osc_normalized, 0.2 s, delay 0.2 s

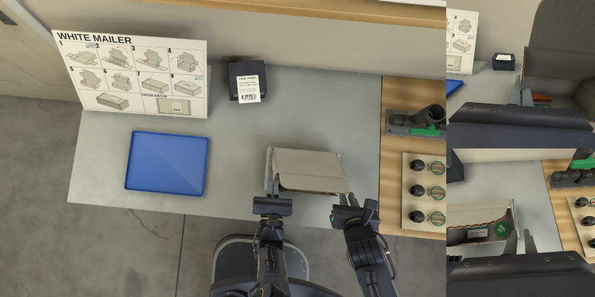R 463 -138 140, 60 -8 -79, -3 -100 7, 14. L 511 70 94, 99 1 -14, 1 -100 1, 2. Base. Camera 427 214 1078, 15 1 -99, 9 -100 0

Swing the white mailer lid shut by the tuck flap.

[0.019, -0.004, 0.261, -0.100, 0.059, 0.325, 0.74, 0.000, 0.000, 0.000, 0.000, 0.000, 0.000, 1.00, 0.000, 0.000, 0.000]
